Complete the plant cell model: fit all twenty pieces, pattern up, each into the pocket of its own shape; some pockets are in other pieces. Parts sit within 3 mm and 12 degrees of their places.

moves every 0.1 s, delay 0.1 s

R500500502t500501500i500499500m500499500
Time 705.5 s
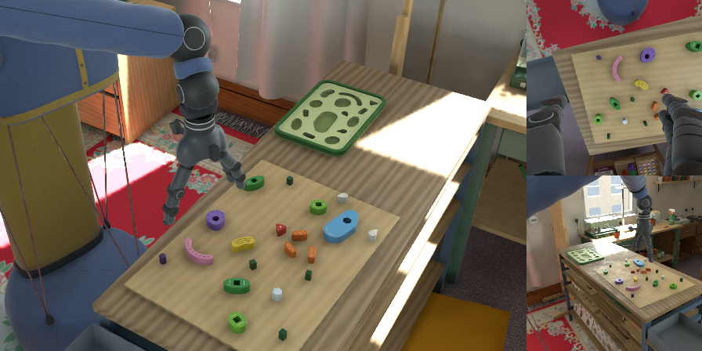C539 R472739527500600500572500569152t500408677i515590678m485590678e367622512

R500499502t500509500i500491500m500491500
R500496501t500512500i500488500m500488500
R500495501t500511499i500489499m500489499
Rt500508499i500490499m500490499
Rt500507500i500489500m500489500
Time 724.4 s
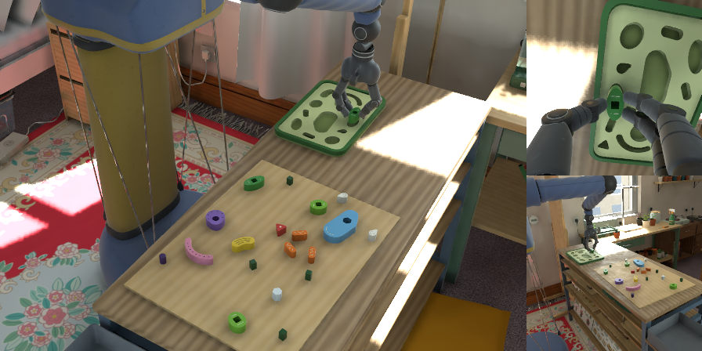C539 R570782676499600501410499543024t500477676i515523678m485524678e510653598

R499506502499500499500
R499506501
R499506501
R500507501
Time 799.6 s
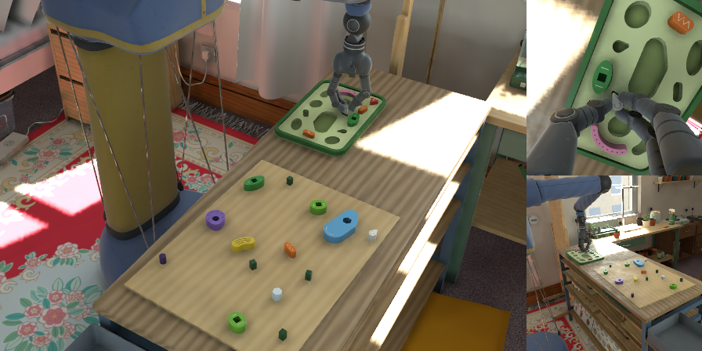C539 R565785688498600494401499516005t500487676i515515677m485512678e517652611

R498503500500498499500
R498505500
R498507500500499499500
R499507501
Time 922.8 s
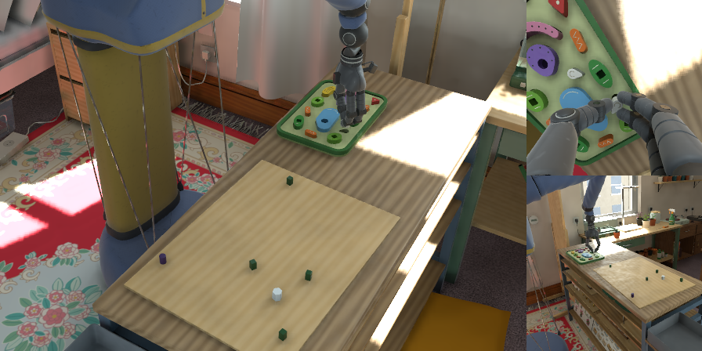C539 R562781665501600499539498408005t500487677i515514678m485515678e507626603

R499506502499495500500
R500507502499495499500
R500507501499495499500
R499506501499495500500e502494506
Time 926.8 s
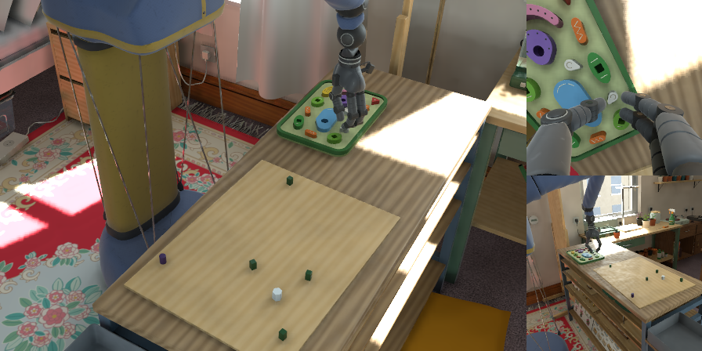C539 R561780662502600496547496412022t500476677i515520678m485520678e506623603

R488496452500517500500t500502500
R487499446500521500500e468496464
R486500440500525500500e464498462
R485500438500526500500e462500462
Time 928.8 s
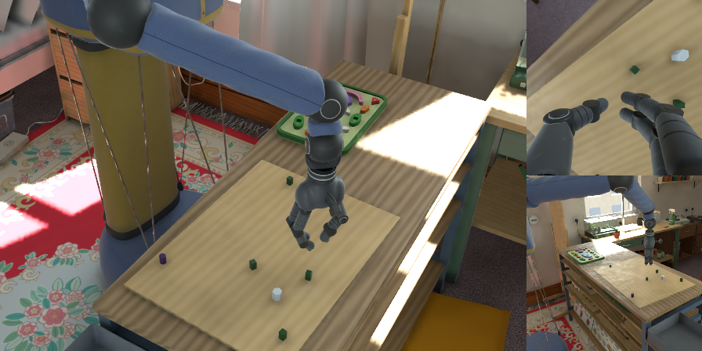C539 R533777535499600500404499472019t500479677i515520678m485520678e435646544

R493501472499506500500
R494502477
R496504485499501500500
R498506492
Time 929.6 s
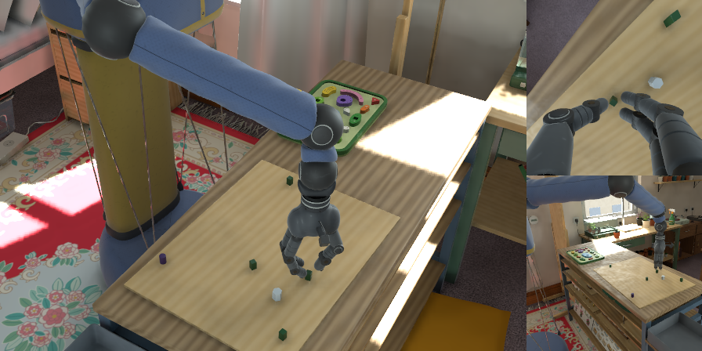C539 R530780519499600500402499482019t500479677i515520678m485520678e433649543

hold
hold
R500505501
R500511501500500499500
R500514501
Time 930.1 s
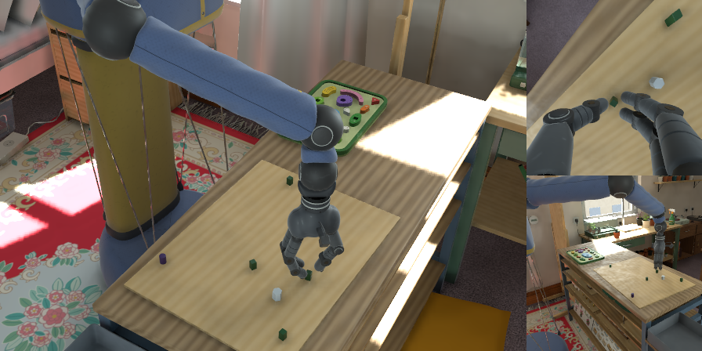C539 R530782519499600500402499482019t500479677i515520678m485520678e434650543

R500512501
R500509502500500500500
R500506502
R500503502
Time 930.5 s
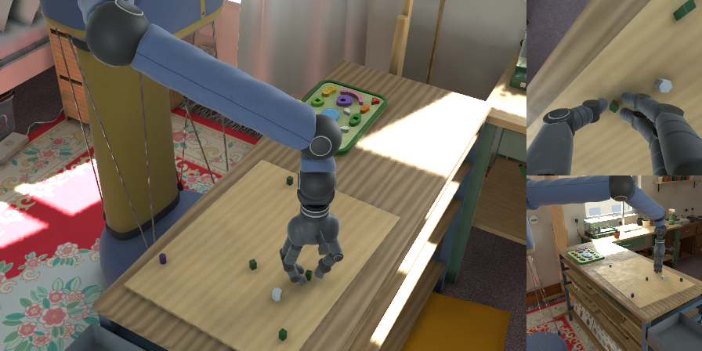C539 R530787519500600500402500482019t500479677i515520678m485520678e434653543

hold
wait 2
R500500501t500505500i500495500m500496500
hold
Rt500505500i500495500m500495500
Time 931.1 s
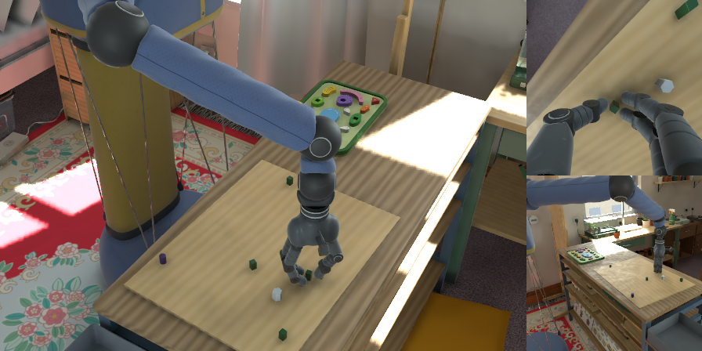C539 R530787519500600500402500482017t500480677i515520678m485519678e434653543

Rt500505500i500495500m500495500
Rt500505500i500495500m500495500
Rt500505500i500495500m500495500
Rt500500499i500495500m500500499
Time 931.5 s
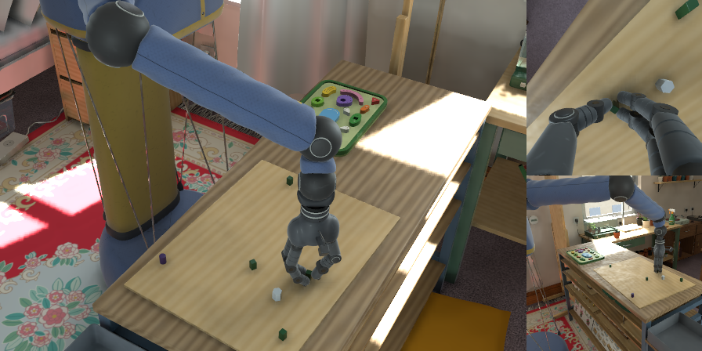C539 R530787519500600500402500482006t500485677i515513678m485515678e434653543

Rt500499499i500495500m500500499
Rt500505498i500499499m500496498
Rt500508497i500498498m500493498
Rt500508498
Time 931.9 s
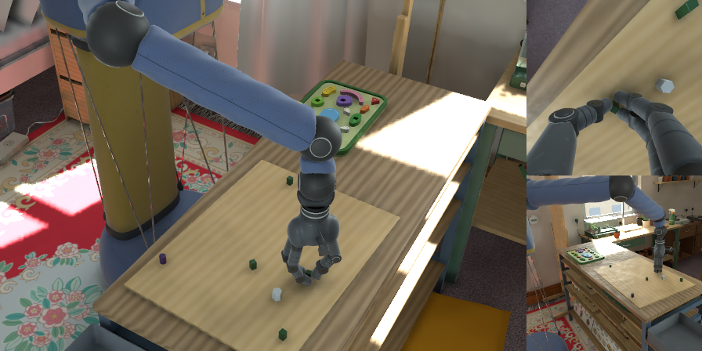C539 R530787519500600500402500482003t500486677i515508678m485515678e434653543

Rt500506498
Rt500505499
hold
Rm500492497
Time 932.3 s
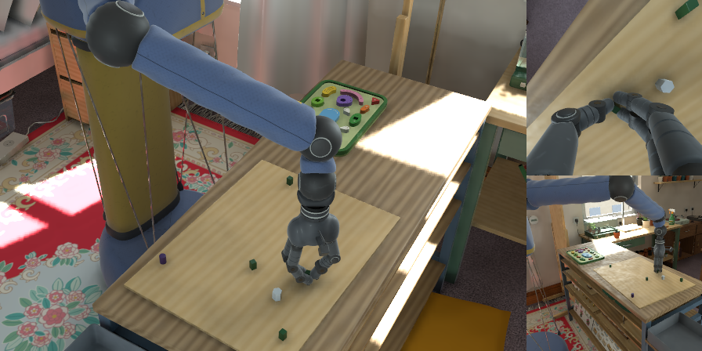C539 R530787519500600500402500482000t500488676i515507676m485515679e434653543

R499496501
R499489501
R500480505
R502475511500499500500
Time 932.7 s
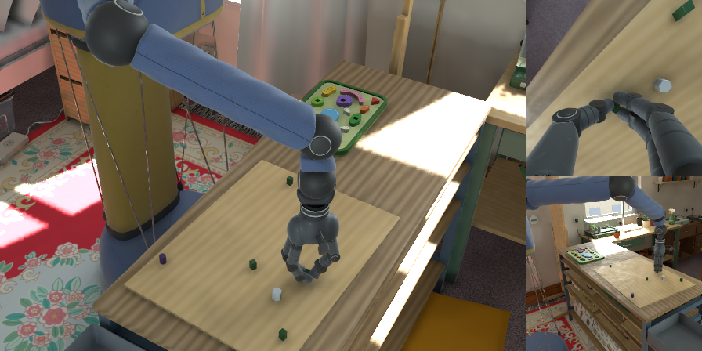C539 R530785519500600500402500482000t500488677i515507676m485515679e434652543

R505476522500497500500
R507482536500495500500e504483503
R510490548500493501500
R512495556500490501500
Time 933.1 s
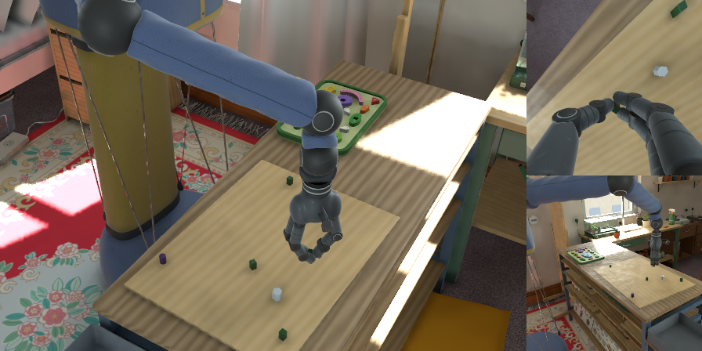C539 R532776528501600500402500478000t500488677i515507676m485515679e432646543

R513499562501488500500
R513500565501487500500
R513500568501487500500
R513500567500487500500e526493510
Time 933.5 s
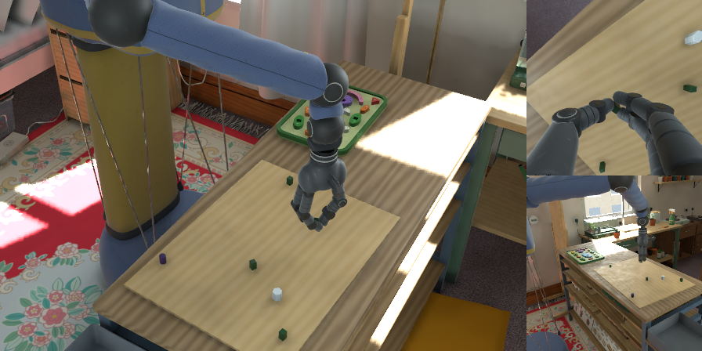C539 R537774553500600500407500462000t500488677i515507676m485515679e438644545

R513501568500487501500e528492511
R514500569501487500500e530493513
R514501568501487500500
R514500568501486500500
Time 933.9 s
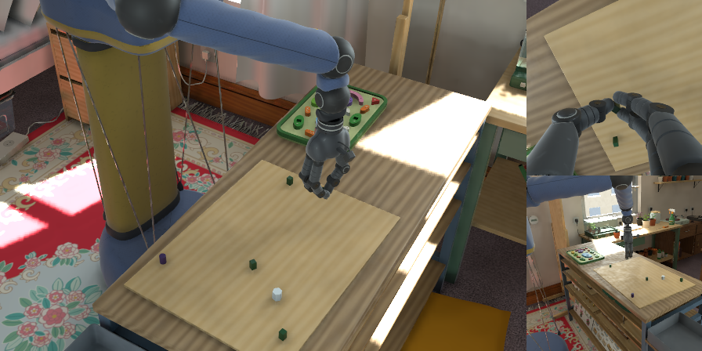C539 R542774582500600499416500446000t500488677i515507676m485515679e450642550

R514500568500486500500
R513500567500487500500
R513501566501488500500e537495523
R513501563501488500500e536494524
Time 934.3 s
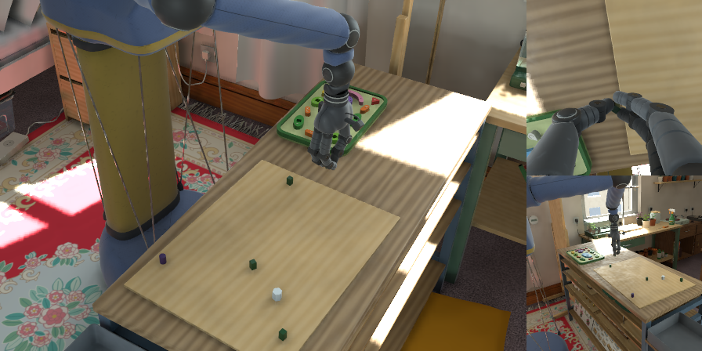C539 R547774610500600499429500430000t500488677i515507676m485515679e465642558

R512500558500489500500e534497524
R510500552500490500500e530500522
R508501546501492500500e525499520
R508502540501494500500
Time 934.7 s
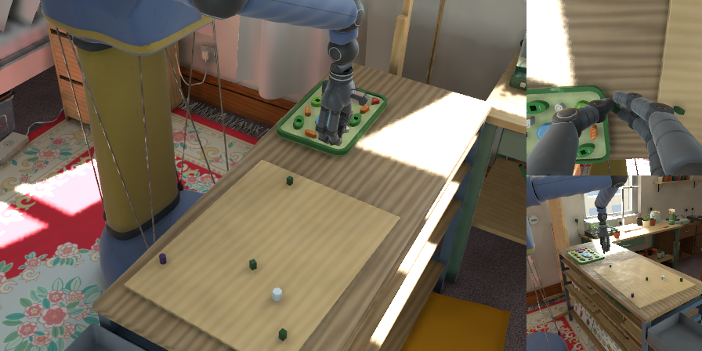C539 R552774635500600499441499419000t500488677i515507676m485515679e481642569

R507503533500496500500
R506504528
R504507520
R501509511
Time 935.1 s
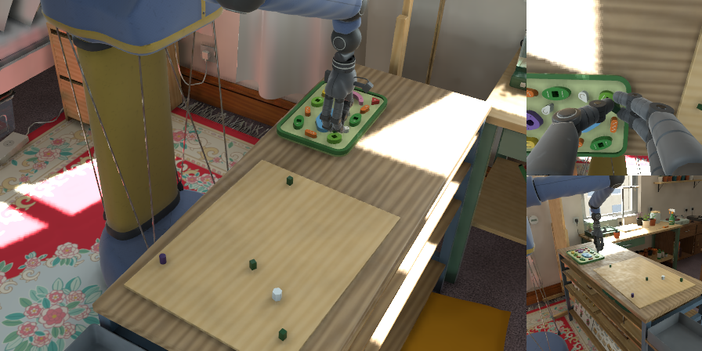C539 R554775650500600500447499415000t500488677i515507676m485515679e491643577

R500508505
R499505502
hold
hold
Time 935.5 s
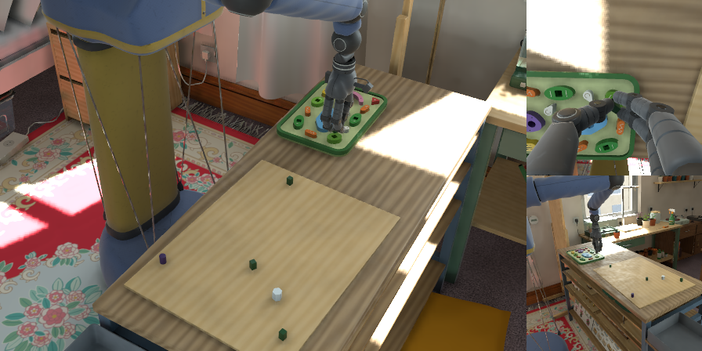C539 R555778652500600500447500415000t500488677i515507676m485515679e493645579

hold
hold
R500502501500499500500
R500505502
R500506502500499500500
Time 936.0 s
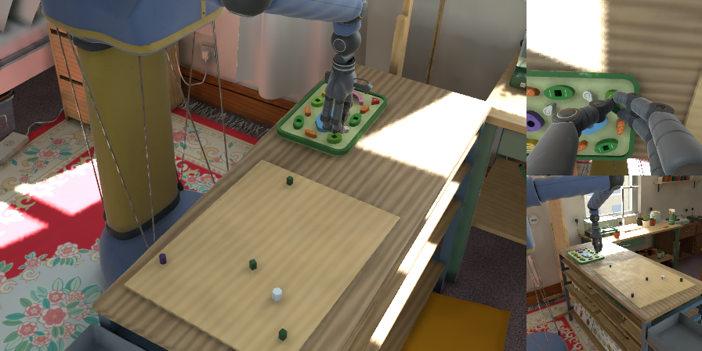C539 R555779652500600500447500415000t500488677i515507676m485515679e493646579

R500506502
R500506501500499500500
R500506501
R500506501
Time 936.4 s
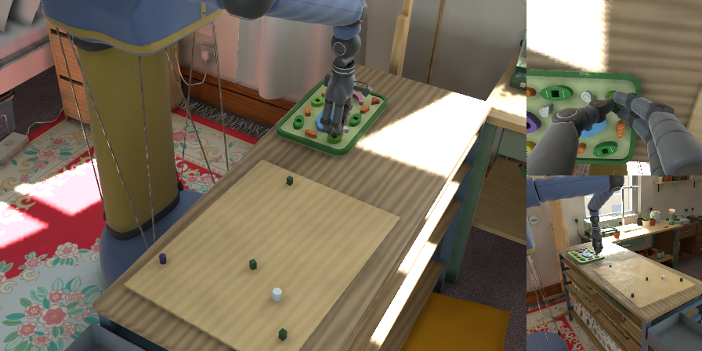C539 R555781653500600500448500414000t500488677i515507676m485515679e493647579

R500505502
R500504502
R500504501
R500505501
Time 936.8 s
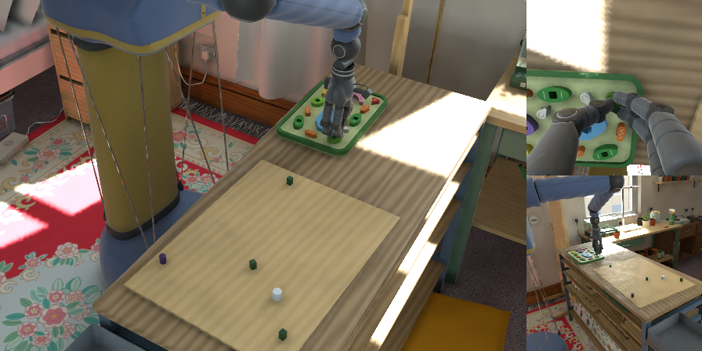C539 R555783653500600500448500414000t500488677i515507676m485515679e493649579

R499505501
R499504501
R500500501
hold
hold
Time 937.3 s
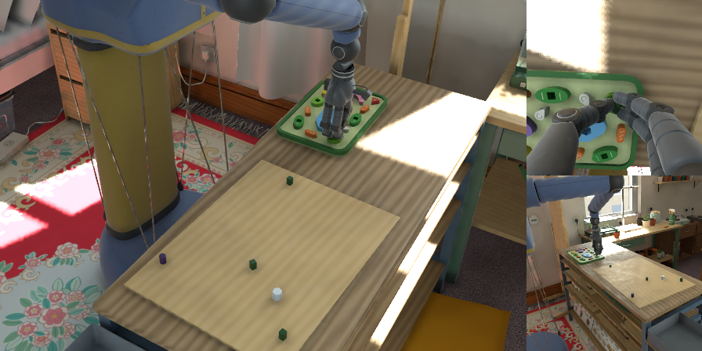C539 R555784653500600500448500414000t500488677i515507676m485515678e493649579

hold
hold
hold
Rt500502499m500496499
Rt500501500m500499500
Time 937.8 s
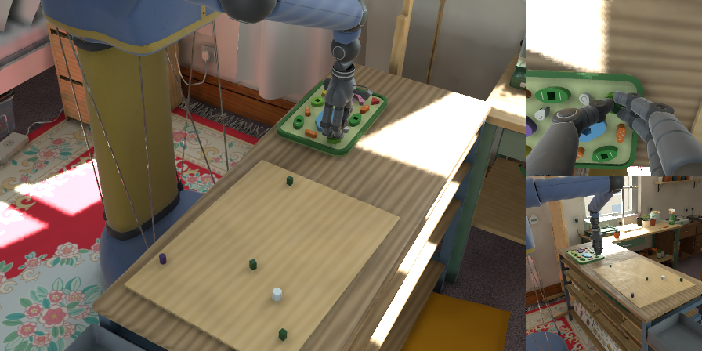C539 R555784653500600500448500414000t500488677i515507676m485515678e493649579

Rt500499500i500502500m500501500
Rt500497500i500503500m500503500
Rt500496499i500505500m500504499
Rt500491500i500508501m500507500
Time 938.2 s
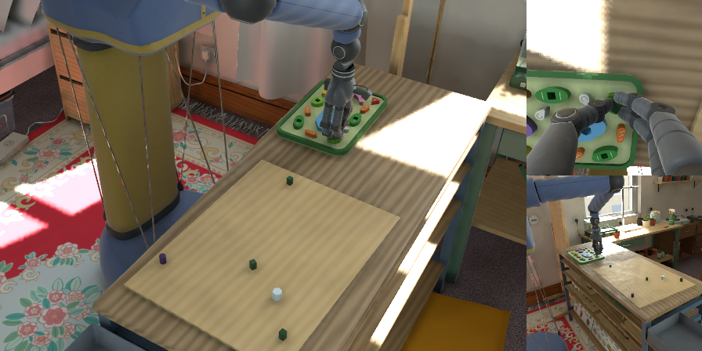C539 R555784653500600500448500414005t500486677i515509676m485518679e493649579

Rt500493500i500509501m500504500
Ri500507501m500501500
Ri500505501m500498500
hold
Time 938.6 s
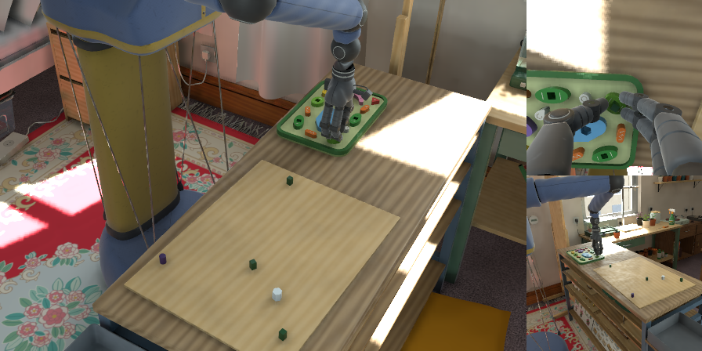C539 R555784653500600500448500414019t500479677i515518677m485522679e493649579

hold
R499500501
R499496501
R500489501
R498484496
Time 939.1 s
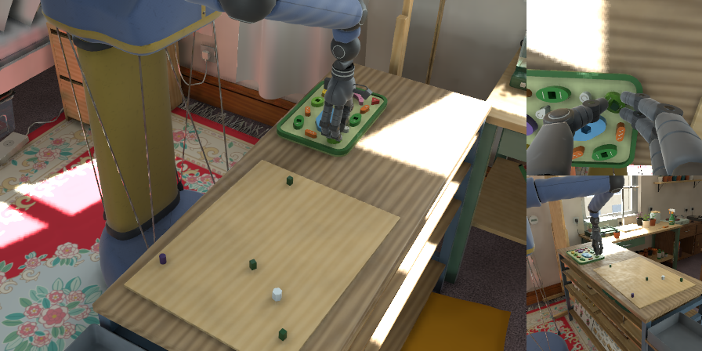C539 R555782652500600500448500414019t500479677i515519678m485520679e493649579

R492483487500501500500
R487486475500505500500
R482491464500509500500
R479497458500513500500
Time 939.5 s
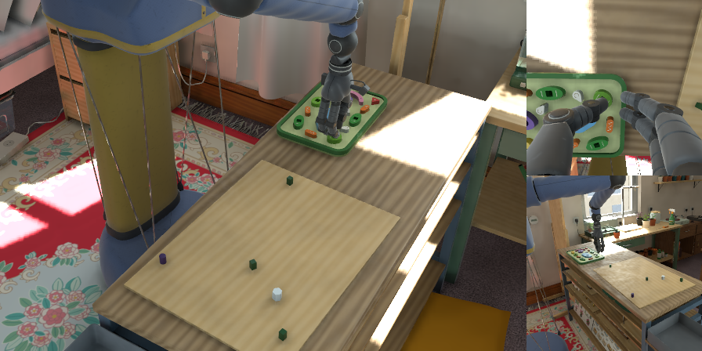C539 R551775644500600500444500417019t500478677i515519678m485520679e487644574

R476500451500518501500e457493469
R473500445500521501500
R472500443499523500500
R471500441499524500500
